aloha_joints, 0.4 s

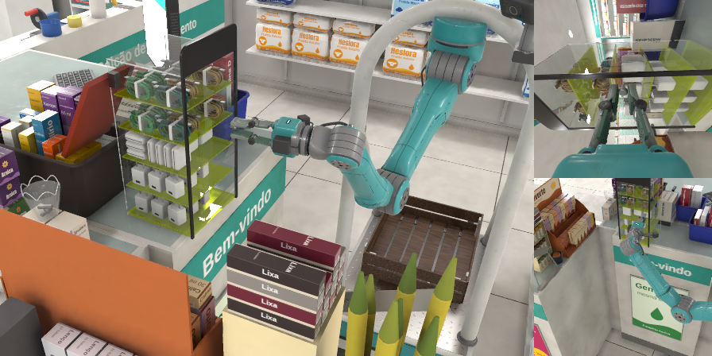R joints 9 55 84 -78 -79 -49, 999 -343 1300, 11 -99 0, -1 0 -100, 15. Camera 1943 147 1840, -77 -35 -53, -42 91 2
[0.165, 0.951, 1.459, -1.368, -1.386, -0.862, 0.15]

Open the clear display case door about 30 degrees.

[0.135, 0.985, 1.382, -1.452, -1.451, -0.806, 0.00]
